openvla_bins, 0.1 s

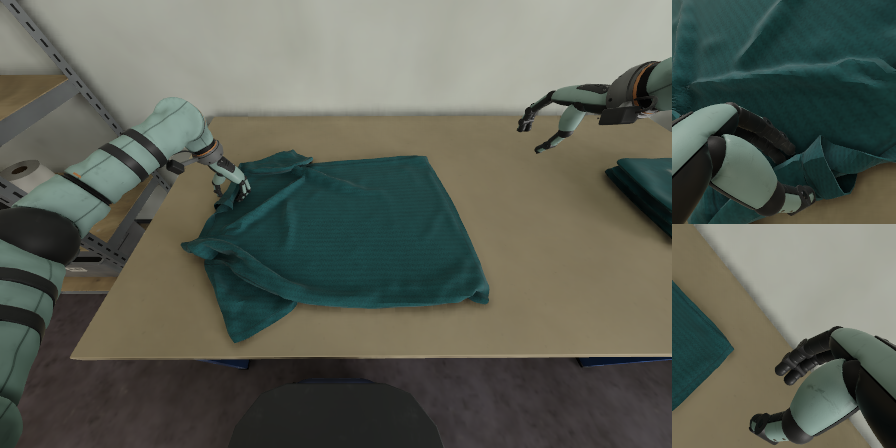R 365 -162 415, -3 44 90, -17 -89 43, 41, tips 13 13 104, 17 66 105, 4 66 105. L -283 -76 596, -40 58 71, -90 -14 -41, 33, tips 12 -16 105, 18 -61 106, 4 -62 106. Base. Head 0 40. Camera 461, 0 -59 -81

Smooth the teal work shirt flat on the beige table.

128 128 128 128 128 128 127 128 128 128 128 128 128 128 128 128 127 128 128 128 128 128 73 128 127 128 128 130 128 128 130 128 128 128 128 128 128
